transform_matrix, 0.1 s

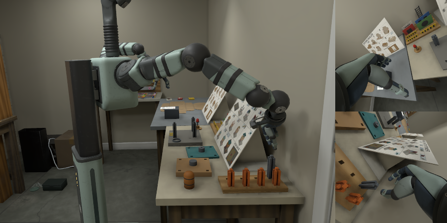R 434 -583 945, 22 -12 -97, 48 88 0, 18, tips 12 18 105, 13 61 105, 6 37 62, -8 34 55. L 422 253 1073, 0 0 -100, -100 0 0, 81, tips 13 10 103, 18 -89 104, 3 -89 105, -11 -90 102. Base. Camera -286 -1161 1267, 46 86 -22, 88 -47 -4
right matrix: -0.849 0.483 0.216 0.434 0.467 0.876 -0.121 -0.583 -0.248 -0.002 -0.969 0.945; gripper: 0.018; thumb: 0.012 0.018 0.105; index: 0.013 0.061 0.105; middle: 0.006 0.037 0.062; ring: -0.008 0.034 0.055
left matrix: 0.000 -1.000 -0.003 0.422 -1.000 0.000 0.002 0.253 -0.002 0.003 -1.000 1.073; gripper: 0.081; thumb: 0.013 0.010 0.103; index: 0.018 -0.089 0.104; middle: 0.003 -0.089 0.105; ring: -0.011 -0.090 0.102
base: 0.000 0.000 0.000

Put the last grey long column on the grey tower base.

right matrix: -0.847 0.483 0.220 0.435 0.467 0.875 -0.123 -0.583 -0.252 -0.002 -0.968 0.929; index: 0.013 0.060 0.105; middle: 0.006 0.037 0.061
left matrix: 0.000 -1.000 -0.002 0.422 -1.000 0.000 0.001 0.253 -0.001 0.002 -1.000 1.073
